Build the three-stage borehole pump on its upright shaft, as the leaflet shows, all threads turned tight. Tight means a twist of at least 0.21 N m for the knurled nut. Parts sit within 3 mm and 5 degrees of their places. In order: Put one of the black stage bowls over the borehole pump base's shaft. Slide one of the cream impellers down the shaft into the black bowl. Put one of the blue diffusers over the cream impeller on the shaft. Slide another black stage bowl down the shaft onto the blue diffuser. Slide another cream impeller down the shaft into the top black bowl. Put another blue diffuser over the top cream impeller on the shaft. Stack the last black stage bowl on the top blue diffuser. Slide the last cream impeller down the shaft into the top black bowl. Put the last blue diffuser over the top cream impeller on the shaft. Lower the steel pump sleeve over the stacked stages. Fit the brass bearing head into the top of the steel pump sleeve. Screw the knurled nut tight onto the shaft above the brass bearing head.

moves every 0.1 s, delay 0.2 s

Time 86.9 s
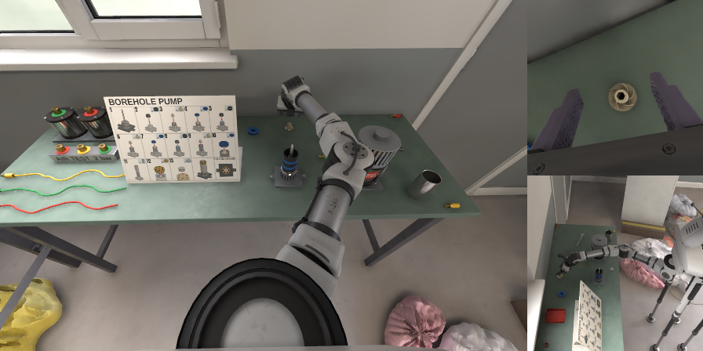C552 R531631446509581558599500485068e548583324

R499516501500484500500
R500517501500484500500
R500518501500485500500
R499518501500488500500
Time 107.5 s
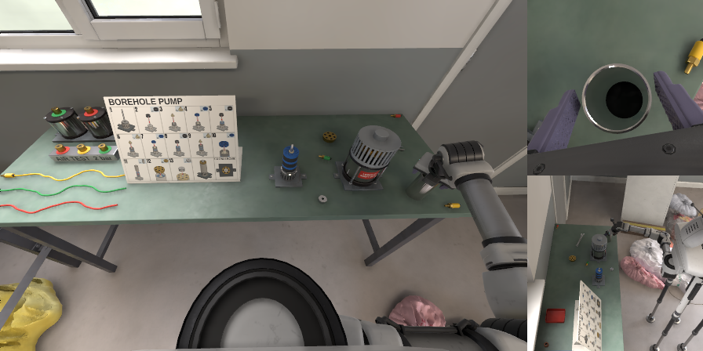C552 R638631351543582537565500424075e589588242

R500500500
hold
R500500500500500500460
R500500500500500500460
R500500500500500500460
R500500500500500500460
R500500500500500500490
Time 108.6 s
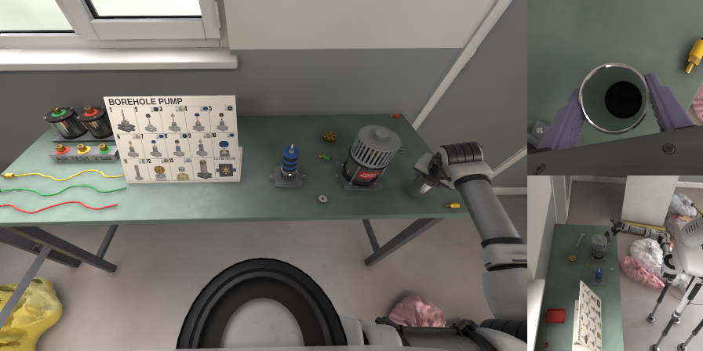C552 R638631351543582537565500424058e589588242

R471460487501496500500
R463460487500495500500
R458464488499493500500
R455467489500492500500
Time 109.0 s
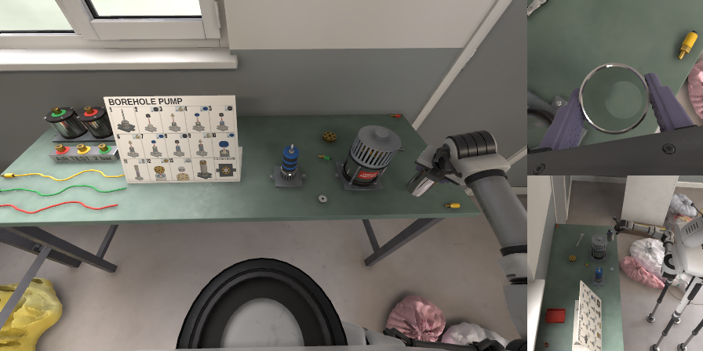C552 R628617346541582540569501427058e589583235

R454467490500493500500
R453468491500493500500
R452469492500492500500
R451472495500491501500
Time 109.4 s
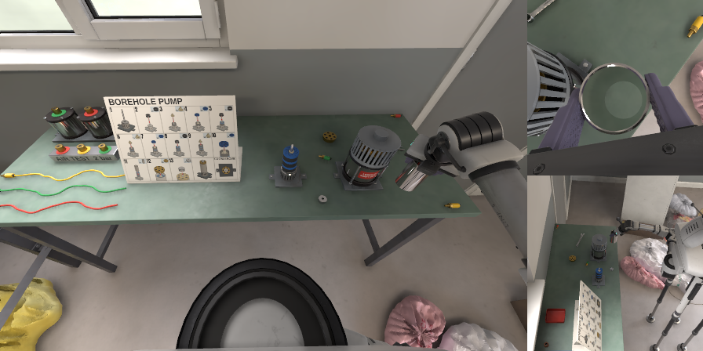C552 R608603341537582543576500435058e588576228

R449474500500491501500
R447477506500492500500
R446481511500492500500
R446486516500491500500
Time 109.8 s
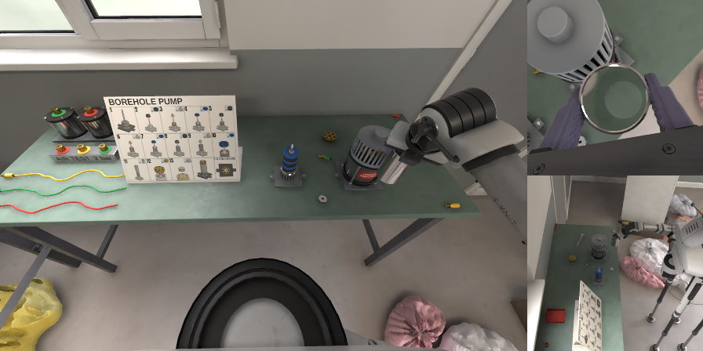C552 R587591340531582548583500445058e587570226

R447491520500491500500
R448494524500492500500
R449497527500492500500
R450499528500492500500
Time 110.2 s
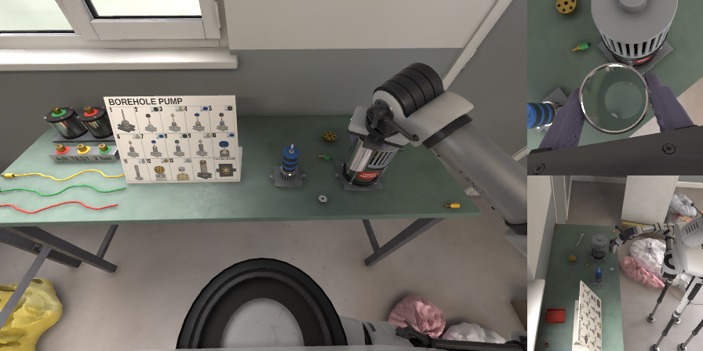C552 R564586347526582551589500455058e588563237

R450499528500492500500
R450499528501492500500
R450500528501492500500
R456500525500493501500
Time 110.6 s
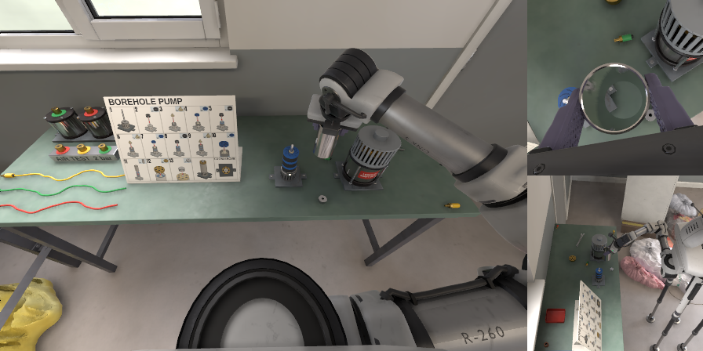C552 R542585359520582553594499466058e587557257

R465500520500495501500
R477499513500497500500
R490499505
hold
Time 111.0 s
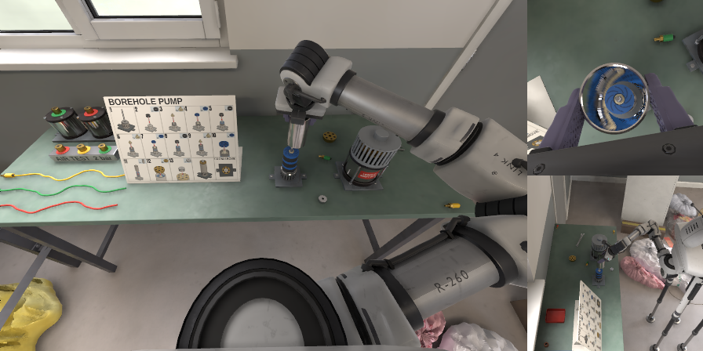C552 R525586369514582555597500475058e582553275

hold
R500499500
R500505500
R500516501
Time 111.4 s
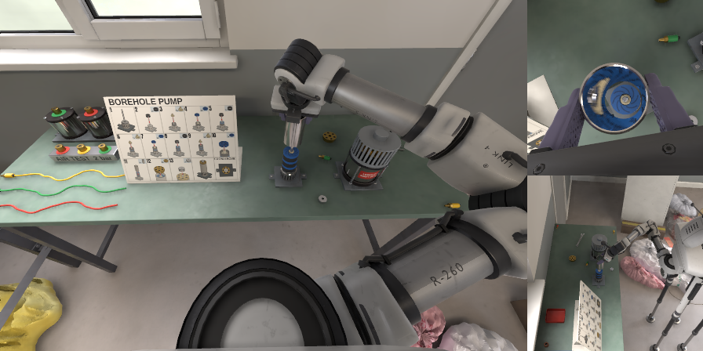C552 R523585370514582555597500475058e581552278

R501523501
R500523501
R501516501
R500507500
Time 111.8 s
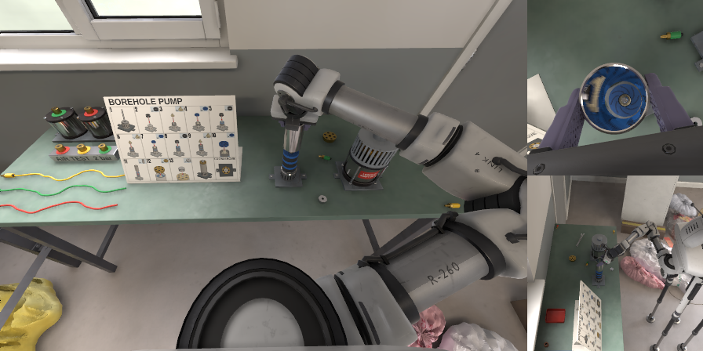C552 R524593370514582555597500475058e582555278

hold
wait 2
R500500500
R500501499
R500502499
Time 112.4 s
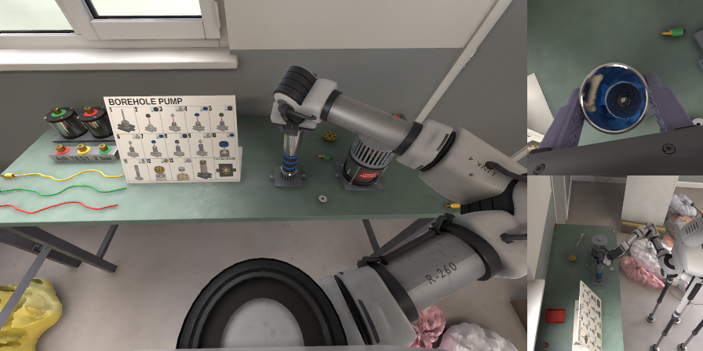C552 R524596370514582555597500475058e582557278

R500503499
R500505500
R500505500
R500503500
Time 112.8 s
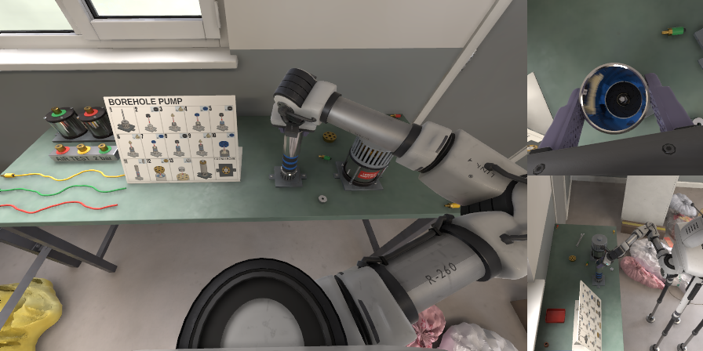C552 R524597370514582555597500475058e583557278

hold
hold
hold
R500512500
R500525500
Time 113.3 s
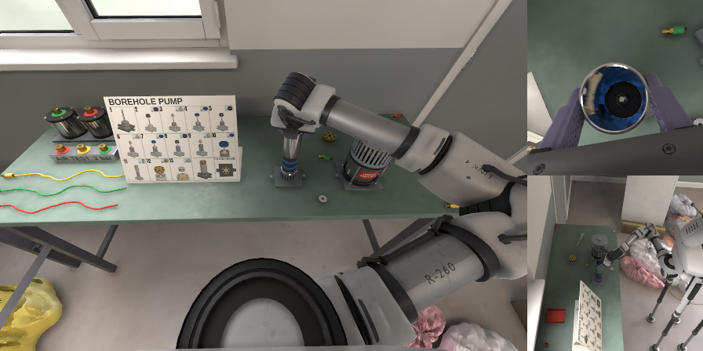C552 R524598370514582555597500475058e583558278

R500533500
R500533500
R500528500
R500522500
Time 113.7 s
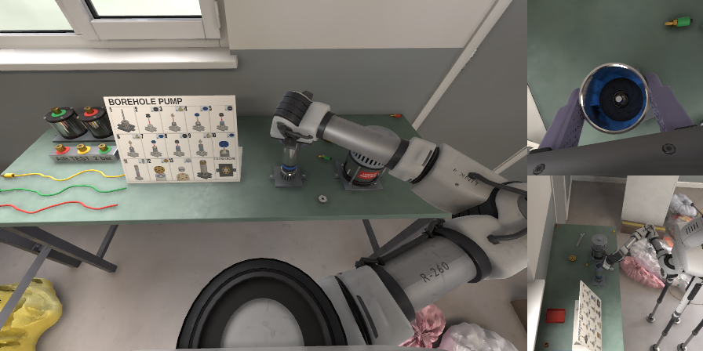C552 R524609370514582555597500475058e583563278

R500516499
R500510499
R500505499
R500501500
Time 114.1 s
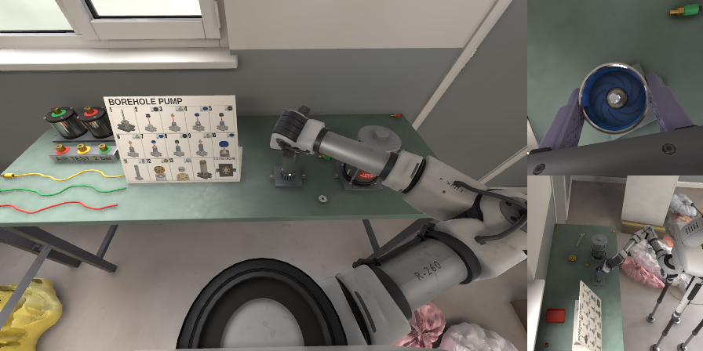C552 R524618370514582555597500475058e584568279

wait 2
R500500500500499500517
hold
R500500500500500500500
hold
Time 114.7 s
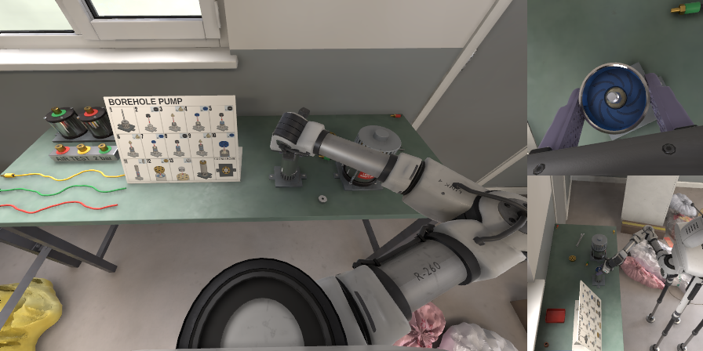C552 R524619370514582555597500476058e584569279

hold
hold
R501493501
R502480502500501500500
